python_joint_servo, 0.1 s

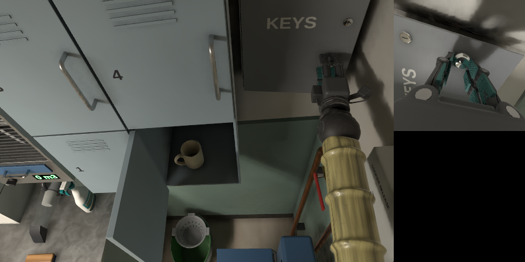R joints 128 4 51 56 -24 0 75, 1074 183 417, 80 60 -3, -3 -1 -100, 33. Torso joints 792. Camera 458 -79 981, 31 53 -79, 73 -67 -16
arm.servo_j([2.240, 0.069, 0.889, 0.982, -0.427, 0.008, 1.318])
arm.gripper.move(0.033)
torso.move(0.792)

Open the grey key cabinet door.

arm.servo_j([2.330, 0.136, 0.852, 1.158, -0.404, 0.037, 1.324])
arm.gripper.move(0.020)
